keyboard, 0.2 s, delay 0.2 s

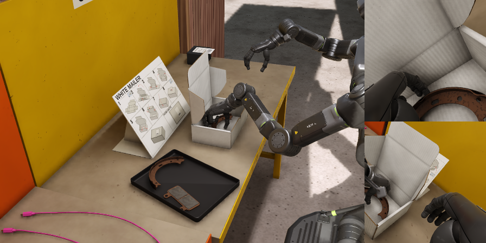R 294 798 1747, -22 96 -16, -97 -21 7, 48, tips 15 15 125, 21 78 126, 4 78 125, -13 79 122, -27 80 109. L 103 989 1580, -10 100 3, 95 10 -30, 62, tips 16 -5 124, 24 -78 125, 6 -87 124, -10 -40 63, -22 -39 57. Base. Camera 1810, -3 52 85, 100 5 0

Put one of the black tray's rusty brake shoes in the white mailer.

L> r27 j2 x6 middle 0 2 0
